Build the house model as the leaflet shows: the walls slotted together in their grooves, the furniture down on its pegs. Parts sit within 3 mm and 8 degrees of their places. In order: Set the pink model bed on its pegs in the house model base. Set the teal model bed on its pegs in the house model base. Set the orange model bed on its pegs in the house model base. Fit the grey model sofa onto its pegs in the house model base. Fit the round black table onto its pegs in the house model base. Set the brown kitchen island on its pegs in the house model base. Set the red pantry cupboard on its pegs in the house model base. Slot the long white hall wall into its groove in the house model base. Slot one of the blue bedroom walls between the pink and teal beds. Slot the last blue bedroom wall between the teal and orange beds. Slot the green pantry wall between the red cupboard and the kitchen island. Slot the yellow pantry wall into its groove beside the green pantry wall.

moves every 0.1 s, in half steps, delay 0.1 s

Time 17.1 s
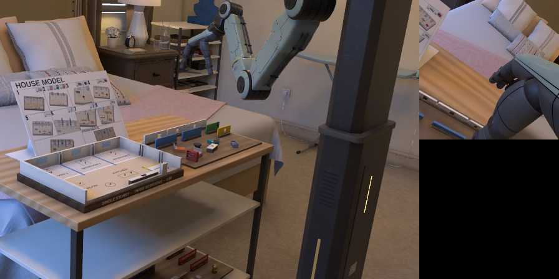C517 R501585761500600500421500562115t519487648i527625649m505626650r484626645e552582683

hold
Rm500498500
Ri497500500m500477498r500488501
Ri495500500m501448482r500451492
Ri493500499m502435455r502429465
Rm502452449r503438437
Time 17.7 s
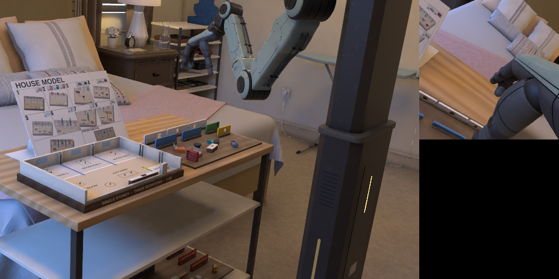C517 R501585761500600500421500562100t519487648i524625649m506587641r483594644e552582683

Rm502478463r503470443
hold
Rm501498492r500500491
Rm500500494r500500498
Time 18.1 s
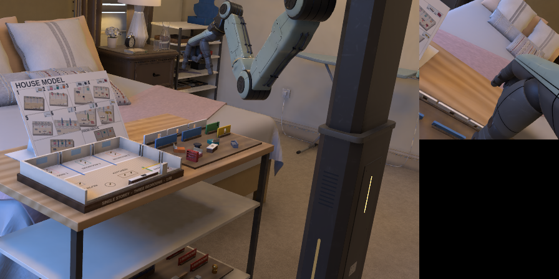C517 R502585761500600500421500562080t520487647i520621650m508553595r486548581e552582683

R501502494504500502500
R502504486509500506500
R505514474517498510500
R507526460525496514500
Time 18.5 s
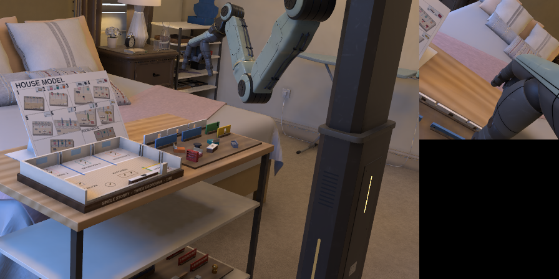C517 R502586759497600505421494561081t520487647i520621650m508553590r486548580e553584681

R507540450529494516500
R506548445526494515500
R507554442524494512500t500502500i500499500
R508562437522492509500t500505501i500495500
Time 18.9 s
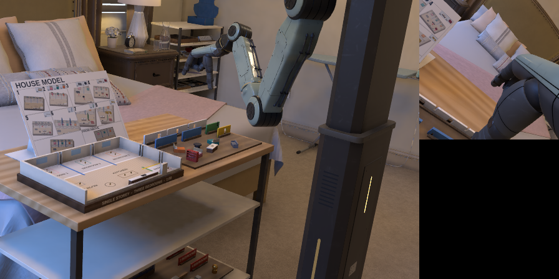C517 R503595749486596525421474555081t520487647i520621650m508553590r486548580e560598661

R507568432519492506500t500508501i500493500
R506572428517492502500t500510501i500494499
R507576425512494496500t500511500
R507580425506496491500t500511500i500495499
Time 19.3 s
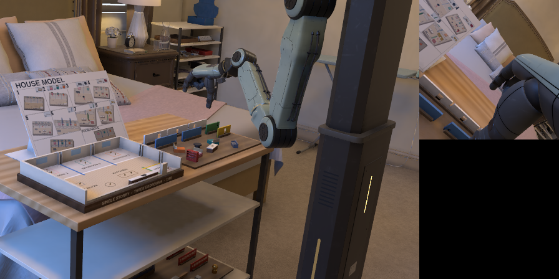C517 R504610734481591537419464546065t520497649i520610651m508553590r486548580e569607635

R504580429498498487500t500511500i500493500
R501580432490500480500t499511500i499491500
R501578434486502475500t500511500i500490500
R501572442484504472500t500510500i500490500
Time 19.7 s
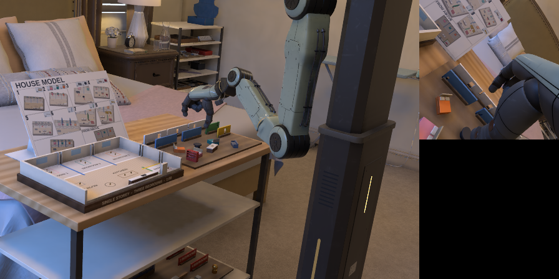C517 R506627718493593535414476546048t519510649i520602650m508553590r486548580e576608618

R501564452482504473500t500501500i500499500
R500550467484504479500t501510499i501489499m500500498r500500498
R498536481489504486500t500499500i500498500m500499500r501500500
R498520491494502492500t500503500i500497500r501500500
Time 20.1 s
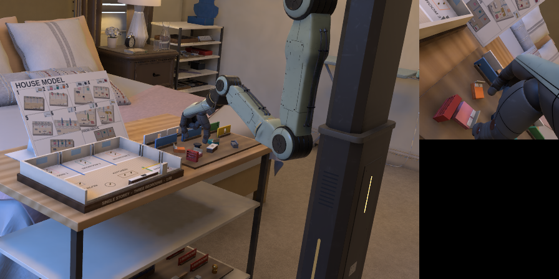C517 R507640709511596524414497550034t520519648i520592650m508553589r486548579e577608616

Rt499500500m500500501r500500501
Ri499500500
hold
hold
R498512501
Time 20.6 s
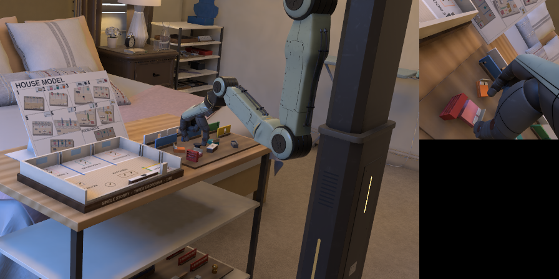C517 R507642708513597522414500551033t519520648i519592650m508552590r487548580e577608617

R498530501
R499542498
R499546498
R499540498
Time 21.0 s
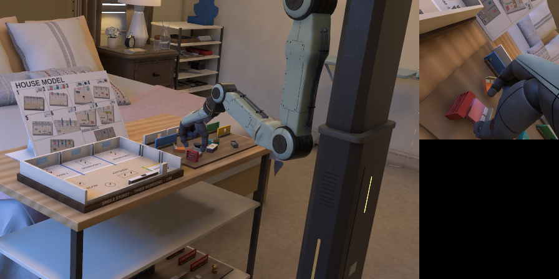C517 R506649708513597522414500551033t519520648i519592650m508552590r487548580e577608616

R500530500500500500500
R500516500
hold
hold
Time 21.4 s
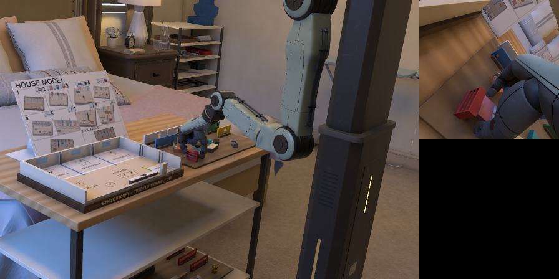C517 R506654708513597522414500551033t519520648i519592650m508552590r487548580e578608615

Rt500502500i500496500
R500500500t500506500i500493500
Rt501509500i501490500
Rt500510500i500494500
Rt500503500i500493500
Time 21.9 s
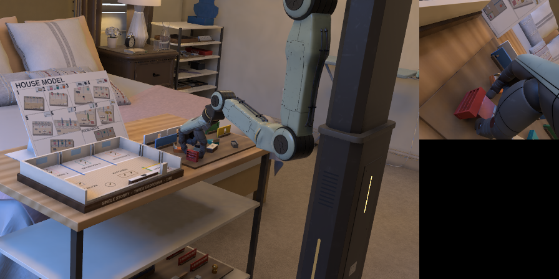C517 R506654708513597522414500551024t519526648i520586650m508552590r487548580e578608615

Rt500499500i500497499
Rt501505499i502489498m500500498r500500498
Rt502514497i503484496m500500496r500500496
Rt502519495i503482495
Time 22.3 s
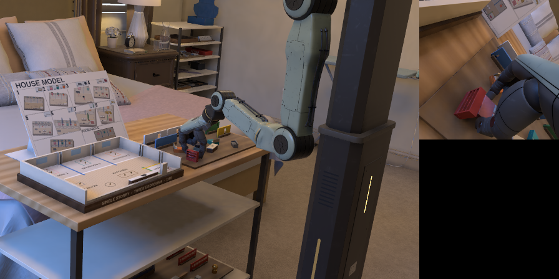C517 R506654708513597522414500551021t519527649i520582650m508552589r487548579e578608615

Rt502517496i502484496m500500496r500500496
Rt501512498i501489498m500500496r500500497
Rt500508499i500492499m500500496r500500497
R500496500t501508499m500500496r500501497
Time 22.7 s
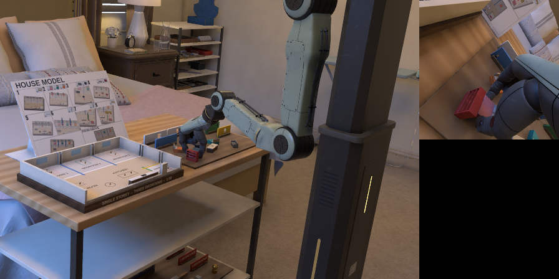C517 R506654708513597522414500551020t520528648i520582650m508553583r487548574e578608615

R500488500m500500496r500501497
R500476500t501508499r500501497
R500464500t501507499i501492498m500500497r500501497
R500460500m500501497
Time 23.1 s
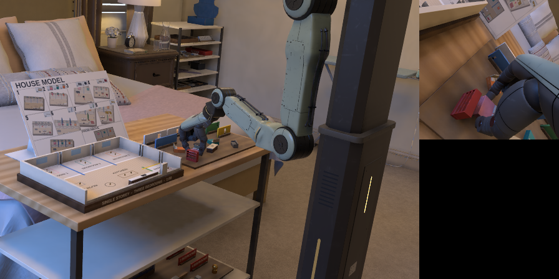C517 R506651708513597522414500551021t520528649i520582650m508553579r487549570e578608615

R500464503i501493499r500501498
R501476502m500501499r500501499
R500490500i501493499
Rr500501500
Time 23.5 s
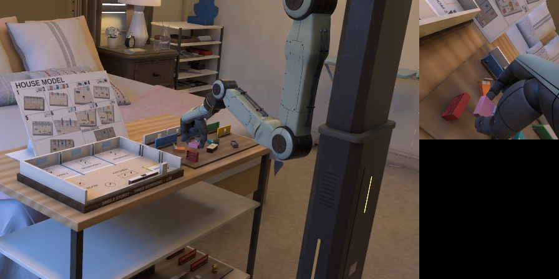C517 R506644708513597522414500551021t520528649i520582651m508554576r486551568e577608617

hold
Rt500506499i501494499m500500501
R496494498500498500500r500500501
R488478491500496500500m500500502
R472468479500490500500r500499502
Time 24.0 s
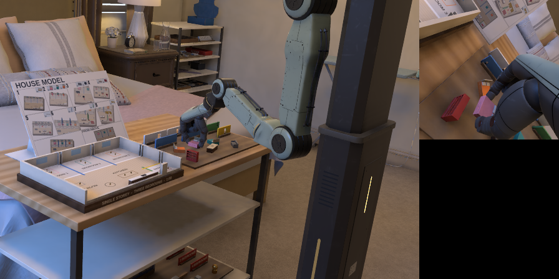C517 R505643708513597522413500550021t520527649i520582651m508554577r486551569e577608617

R448468461500480500500t500505499i500495499
R429474448500470500500
R420484440500466500500t500506499i500494499m500499501
R415490436500466500500t500508499i501493498
